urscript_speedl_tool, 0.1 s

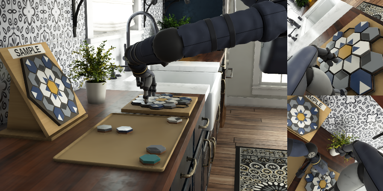R 91 -45 1335, 0 100 0, -96 0 28, 96, tips 15 -12 123, 21 106 124, 4 106 125, -13 107 122, -28 104 102. L 20 314 1434, 4 99 15, -27 16 -95, 61, tips 14 -9 124, 24 -85 125, 6 -85 125, -10 -40 63, -21 -39 56. Camera 1283, 0 21 98, 100 0 0

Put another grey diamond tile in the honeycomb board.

speedl(in_tool([0.000, 0.000, 0.000, 0.00, 0.00, 0.00]), a=5) # right
rq_move(0) # right
set_thumb([0.000, 0.000, 0.000]) # right
set_index([0.000, 0.000, 0.000]) # right
set_middle([0.000, 0.000, 0.000]) # right
set_ring([0.000, 0.000, 0.000]) # right
set_little([0.000, 0.000, 0.000]) # right
speedl(in_tool([0.137, -0.099, -0.004, -0.28, 0.08, 0.60]), a=5) # left
rq_move(92) # left
set_thumb([0.000, 0.000, 0.000]) # left
set_index([0.000, 0.000, 0.000]) # left
set_middle([0.000, 0.000, 0.000]) # left
set_ring([0.000, 0.000, 0.000]) # left
set_little([0.000, 0.000, 0.000]) # left
